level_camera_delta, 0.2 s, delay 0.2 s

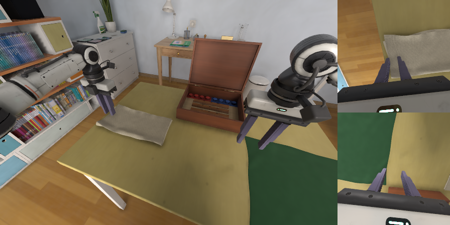R 258 335 238, -1 100 1, -93 -1 36, 52. L -283 402 456, -1 100 1, 94 1 -34, 26. Base. Head 0 42. Camera 432, 0 67 74, 100 0 0

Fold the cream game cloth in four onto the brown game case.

R504500499500498500500 L500505500500500500500 B500500500
